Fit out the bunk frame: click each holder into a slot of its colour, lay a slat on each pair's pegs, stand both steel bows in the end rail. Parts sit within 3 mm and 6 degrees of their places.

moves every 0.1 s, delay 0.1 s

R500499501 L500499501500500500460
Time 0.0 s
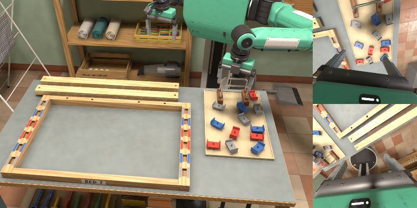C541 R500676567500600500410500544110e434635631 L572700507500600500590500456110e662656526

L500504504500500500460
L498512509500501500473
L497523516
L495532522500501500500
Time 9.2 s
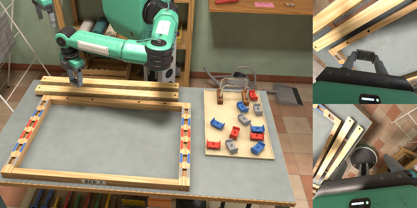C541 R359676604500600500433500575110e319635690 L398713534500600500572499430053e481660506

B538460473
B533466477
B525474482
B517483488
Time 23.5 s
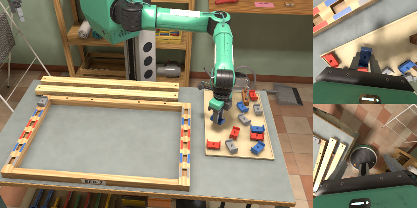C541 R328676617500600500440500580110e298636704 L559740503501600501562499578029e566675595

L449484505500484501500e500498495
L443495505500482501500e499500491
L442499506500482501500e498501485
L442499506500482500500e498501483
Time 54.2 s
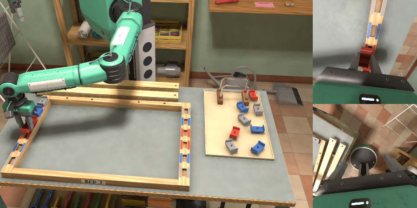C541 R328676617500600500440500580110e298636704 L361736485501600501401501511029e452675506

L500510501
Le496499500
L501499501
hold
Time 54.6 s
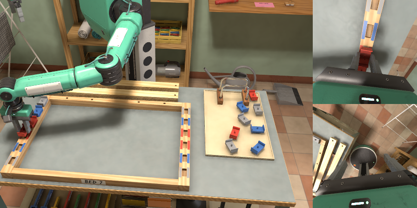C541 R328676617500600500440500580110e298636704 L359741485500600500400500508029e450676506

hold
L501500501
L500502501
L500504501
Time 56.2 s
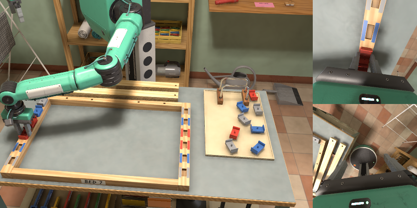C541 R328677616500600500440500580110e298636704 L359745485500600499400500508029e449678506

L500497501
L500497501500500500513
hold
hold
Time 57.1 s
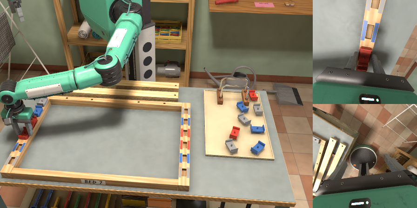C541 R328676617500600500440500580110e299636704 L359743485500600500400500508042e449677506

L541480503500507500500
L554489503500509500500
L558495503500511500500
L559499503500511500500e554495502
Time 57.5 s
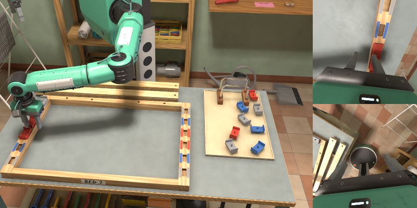C541 R328676617500600500440500580110e299636704 L376734486500600499402500519042e471674505

L558499503500511500503
L559499504501511500500
L559499504501511499500
L559499503500511499500
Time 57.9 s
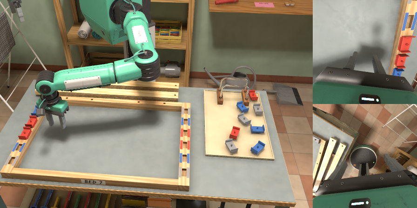C541 R328676617500600500440500580110e298636704 L398734487500600499405500532045e489672507

L559499503500511500500
L558499504500510500500
L558499504500510499500
L558499503500511499500
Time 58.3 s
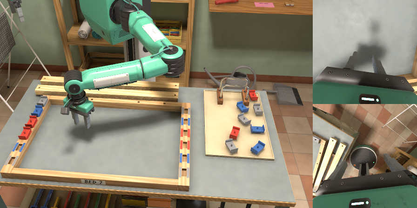C541 R328676617500600500440500580110e298636704 L425734488500600499412500548045e517672518

L558499503500511500500
L558499503500510500500
L559499504500510500500
L558499504501511499500
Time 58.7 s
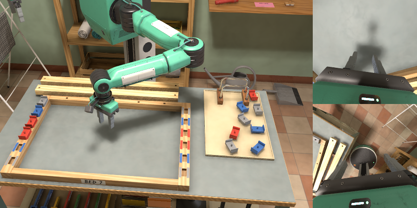C541 R328676617500600500440500580110e298636704 L447734489500600499420500560045e532671528

L558499504501511499500e534498535
L558499503500510500500
L558499503500510500500
L559499503500511499500
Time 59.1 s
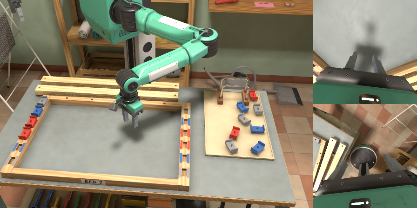C541 R328676617500600500440500580110e298636704 L471734490500600500430500572045e547670544

L558498503499511499500e523499538
L558498503499511500500e519501536
L558499503500511500500e517500535
L558499503500511500500e513497531
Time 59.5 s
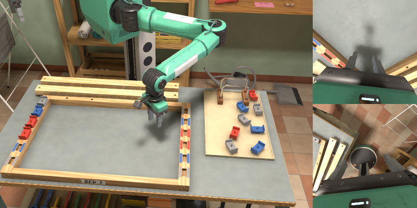C541 R328676617500600500440500580110e298636704 L496734491500600500443500582045e557669561

L558499503500510500500e511498529
L558499504500510499500e510500528
L558499504500511499500e508499525
L558499503500511500500e506499521
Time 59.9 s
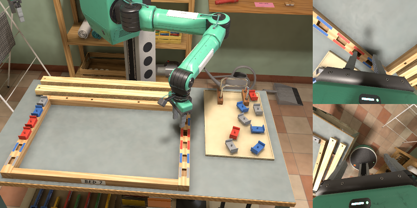C541 R328676617500600500440500580110e298635704 L524734492500600500457500590045e563668577

L558499503500511500500e505501519
L558498503500511499500e504501517
L558499503499511499500
L558499503499511500500
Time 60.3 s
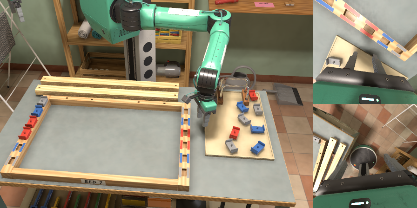C541 R328676617500600500440500580110e298636704 L545734493500600501471499596045e565668583

L558499504500510500500e501501506
L559499504500511499500e501504502
L558498503500511499500e499504499
L559499503500511499500e499503494
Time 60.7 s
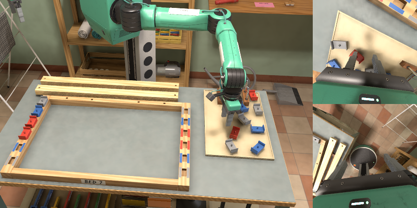C541 R328676617500600500440500580110e298635704 L573734494500600501488499599045e565669586

L557501503500510499500
L553503503499510499500
L546510503499509500500
L530513502500506500500
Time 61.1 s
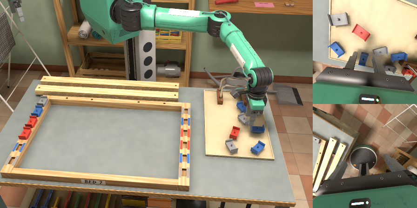C541 R328676617500600500440500580110e298636704 L594735495500600501501499600045e565670583

L514515500500503499500
L504510501
L501502501
hold
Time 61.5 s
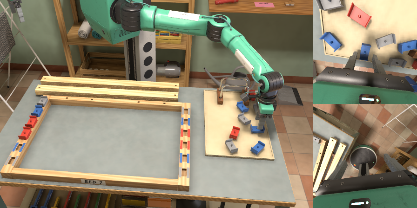C541 R328676616500600500440500580110e298636704 L602741496500600501507499600045e564673580

hold
L499509501
L499518501
L500520501e499515497
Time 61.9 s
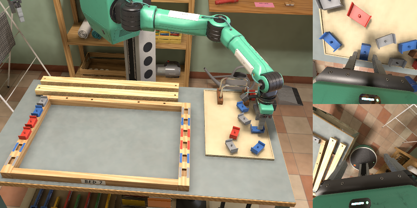C541 R328676617500600500440500580110e298636704 L602743496501600501507499600045e564675579

L501516501e499513496
L500509501
hold
hold
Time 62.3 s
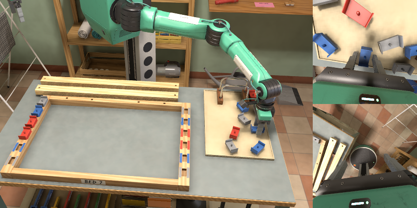C541 R328676617500600500440500580110e298636704 L602749496501600501507499600045e563678579

hold
L501499501500500500460
L501499501500500500460
L500499501500500500468
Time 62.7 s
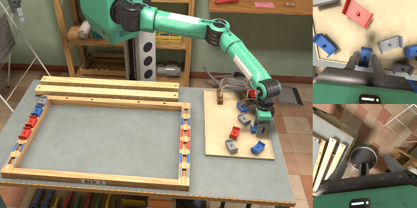C541 R328676617500600500440500580110e298636704 L602749496501600501507499600029e563678579

hold
hold
hold
L500487502
L498473501
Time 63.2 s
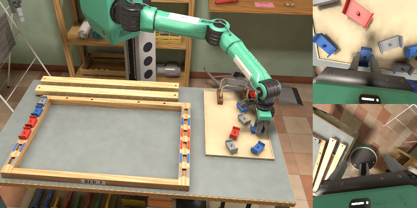C541 R328676617500600500440500580110e298636704 L602747496501600501507499600029e563677579

L488461500500498500500
L475458499500496500500
L460469498500493500500e503486510
L449484496500491501500
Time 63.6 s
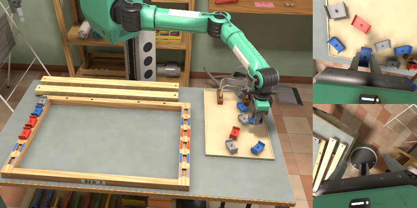C541 R328676617500600500440500580110e298636704 L595733495501600501502499600029e564670582

L444495494500490501500
L444499495500489501500e500497501
L443500496500489501500e500501500
L443499496500489501500e499501496
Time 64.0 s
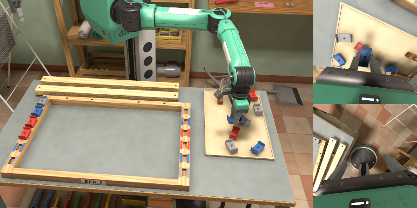C541 R328677617500600500440500580110e298636704 L572732492501600501487499599029e565667584

L443499495500490500500e498499491
L443500495500490500500
L442498494500490501500
L443499495500489501500e495500482
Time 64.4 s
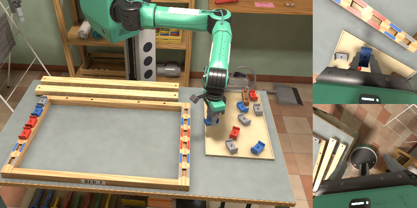C541 R328676617500600500440500580110e298635704 L547732489501600501473500596029e564667581

L443499495500489500500e494500480
L443499495500489500500e492502475
L442498495500490501500e490500472
L443499495500490501500e489502471
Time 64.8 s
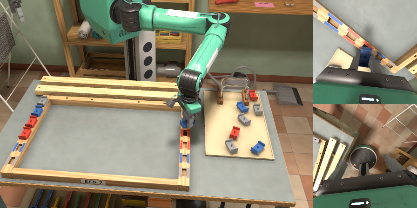C541 R328676617500600500440500580110e298636704 L523732487501600501458500591029e561667572

L443499496500490500500e487503469
L443498495499489500500e484503466
L443499495500489500500
L443499495500489501500
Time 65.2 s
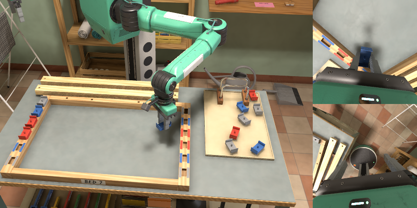C541 R328676617500600500440500580110e298636704 L499732484501600500444500583029e556667559

L443499495500490500500
L443498496499490500500e473505462
L443499496500490500500e470507462
L443498495500489501500
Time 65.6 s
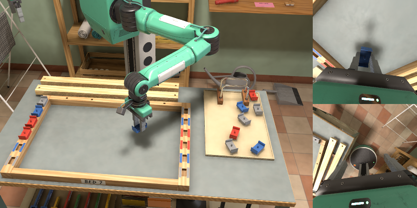C541 R328676617500600500440500580110e298636704 L472732481501600501431500573029e543669540

L443498495500489501500
L443499495499489500500
L444499495499490500500
L443498495500490500500
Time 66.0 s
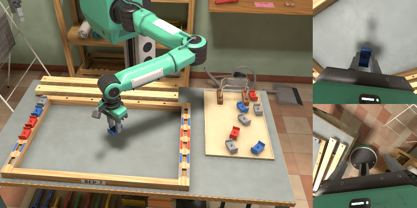C541 R328676617500600500440500580110e298636704 L448732478501600500421501561029e528670525

L443498495500490500500
L443499496500490500500
L444499496499489501500e452503475
L444498495499489501500e450501478
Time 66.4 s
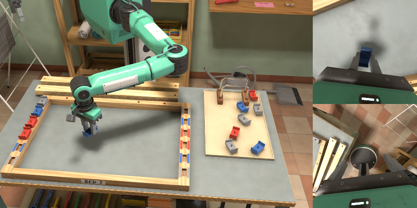C541 R328676617500600500440500580110e298636704 L426732476501600501413500550029e513672516

L443498495499490500500e446501480
L443499495500490500500
L443499495500490500500
L443498495499490501500
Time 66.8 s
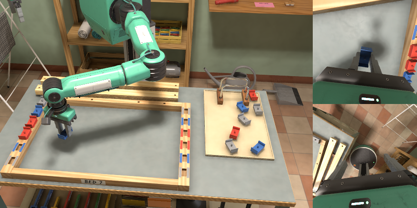C541 R328676617500600500440500580110e298636704 L402732473501600501407500536029e492673508

L444498496499490500500
L443498496499489500500
L443499495499489500500
L444501495499490501500
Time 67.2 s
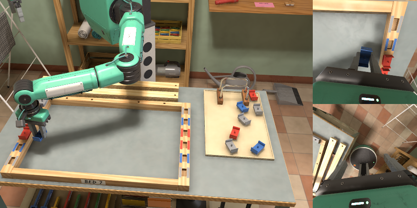C541 R328676617500600500440500580110e298636704 L378732470501600501402501521029e468674505

L450507496500491501500
L459514497500492501500
L475518498
L490517500499498500500
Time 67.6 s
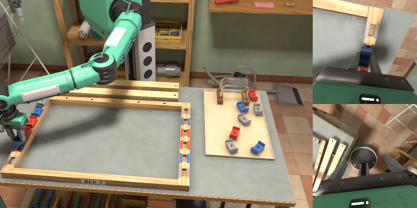C541 R328676617500600500440500580110e298636704 L358736468501600501400500509029e445676507

L500510500
hold
hold
hold
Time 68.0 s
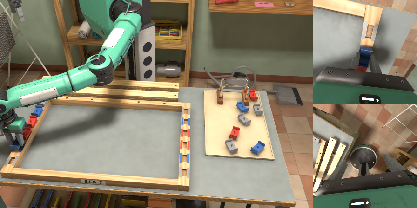C541 R328676617500600500440500580110e298636704 L358740468501600501400501508029e442678508

hold
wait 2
L501498502
hold
hold
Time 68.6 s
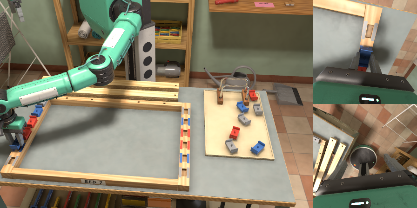C541 R328676617500600500440500580110e298636704 L358740468501600501400501508029e442678508

hold
L500500501499500500500
L500502501
L500505502
L501506502
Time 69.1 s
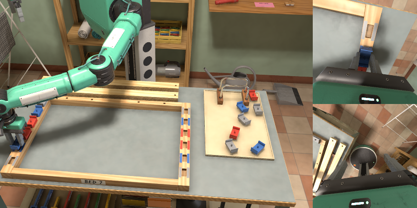C541 R328676617500600500440500580110e298636704 L357741468501600500400501508029e442679508

L501507501
L501509501
L501515501
L501521501
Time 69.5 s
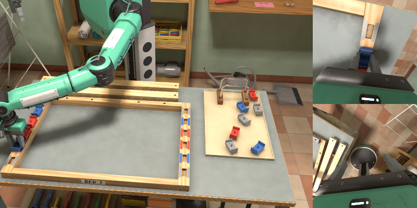C541 R328676617500600500440500580110e298636704 L357744468501600500400501508029e442680508

L501521501
L501515501
L501507501e498500501
L501498501e498496500
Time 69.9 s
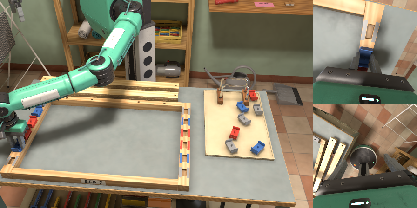C541 R328676617500600499440500580110e298636704 L357745468500600499400500508029e441681509

L501496501e497496500
hold
hold
hold
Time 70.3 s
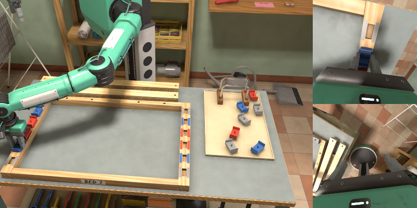C541 R328676617500600500440500580110e298636704 L357745468501600499400501508029e442679508

L501498502500500500500
hold
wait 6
L501498501500500500513
hold
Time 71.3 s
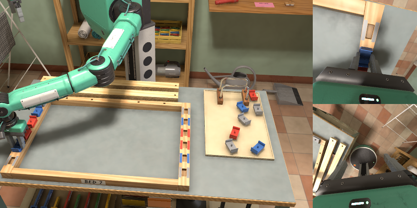C541 R328676617500600500440500580110e298636704 L357745468501600499400501508039e442679508

hold
L501491501
L501479501
L514472501
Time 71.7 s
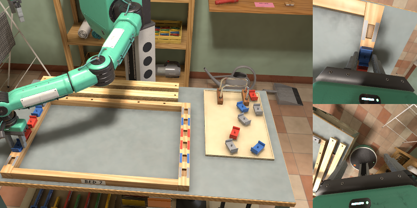C541 R328676617500600500440500580110e298636704 L358741468501600499400501508042e442678508

L533475502499499500500
L549484501499497500500
L555493501499497500500
L557498501499497500500
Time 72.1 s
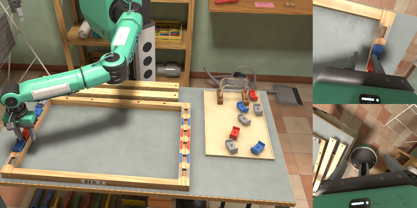C541 R328676617500600500440500580110e298636704 L375734468500600498400501505042e461674505

L557499502498497500503
L557499502498497500500
L558499502499497500500
L558499502499497500500
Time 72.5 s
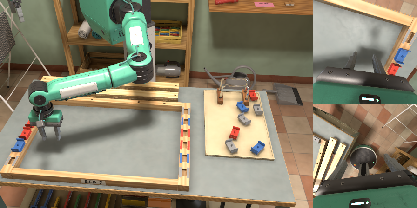C541 R328676617500600500440500580110e298636704 L396734469500600495400500501045e480674505

L557499502499497500500
L557499502499497499500
L557499502499498499500
L556499502499498500500
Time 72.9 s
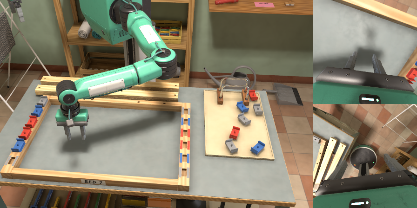C541 R328676617500600500440500580110e298636704 L423734469501600493400501497045e507673513

L557498501498497500500
L557498501498497500500
L557499502499497500500
L556499502499497499500
